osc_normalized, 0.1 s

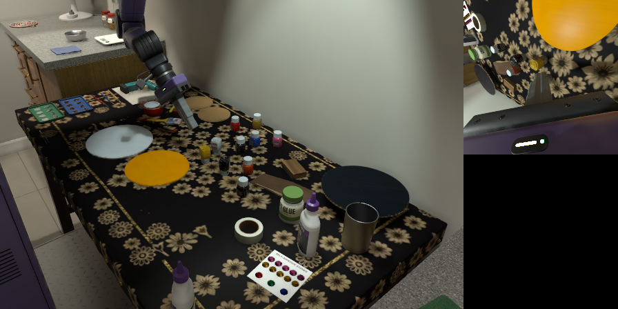R 300 -221 100, 15 -59 -80, -18 78 -60, 0. Camera -251 -1070 618, 54 65 -53, 77 -64 0

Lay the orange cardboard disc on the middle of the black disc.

[-0.018, 0.053, -0.072, 0.012, 0.006, 0.001, 1.00]
